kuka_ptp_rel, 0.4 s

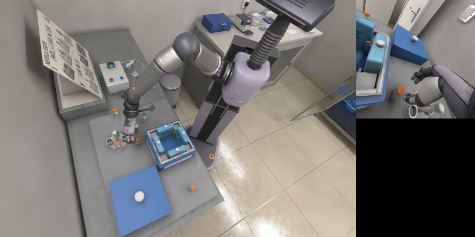R joints 139 22 -41 101 -99 43 69, 449 -403 100, -1 14 -99, 100 8 0, 34, tips 12 16 104, 20 62 105, 5 63 105, -8 34 55. Torso joints 824. Base. Camera 738 -199 806, -55 -5 -83, -31 94 15

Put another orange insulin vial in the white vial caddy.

PTP_REL {A1 -0.71, A2 0.91, A3 0.67, A4 0.12, A5 0.72, A6 0.03, A7 -0.98}
GRIP(33.2)
